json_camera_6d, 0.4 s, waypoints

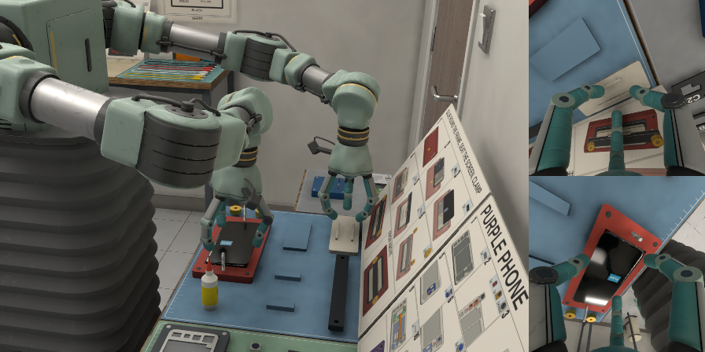R -64 108 1084, -14 90 41, -98 -19 10, 87, tips 0 -52 147, 45 25 146, -44 25 146. L 168 70 1190, -2 92 40, 16 -39 91, 42, tips 0 29 146, 25 -15 146, -25 -15 146. Base. Camera 583, 2 -92 -40
{"right": {"position": [-0.064, 0.108, 1.084], "rotation": [-0.170, 0.384, -0.908, -0.976, -0.193, 0.102], "gripper": 0.087, "thumb": [0.000, -0.052, 0.147], "index": [0.045, 0.025, 0.146], "middle": [-0.044, 0.025, 0.146]}, "left": {"position": [0.168, 0.070, 1.190], "rotation": [-0.986, -0.082, 0.144, 0.165, -0.389, 0.906], "gripper": 0.042, "thumb": [0.000, 0.029, 0.146], "index": [0.025, -0.015, 0.146], "middle": [-0.025, -0.015, 0.146]}, "base": [0.000, 0.000, 0.000]}

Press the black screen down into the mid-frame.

{"right": {"position": [-0.065, 0.123, 1.066], "rotation": [-0.170, 0.388, -0.906, -0.962, -0.264, 0.068], "gripper": 0.088, "thumb": [0.000, -0.052, 0.147], "index": [0.045, 0.026, 0.146], "middle": [-0.044, 0.026, 0.146]}, "left": {"position": [0.168, 0.071, 1.189], "rotation": [-0.986, -0.082, 0.144, 0.165, -0.390, 0.906], "gripper": 0.043, "thumb": [0.000, 0.029, 0.147], "index": [0.025, -0.015, 0.146], "middle": [-0.026, -0.015, 0.146]}, "base": [0.000, 0.000, -0.001]}
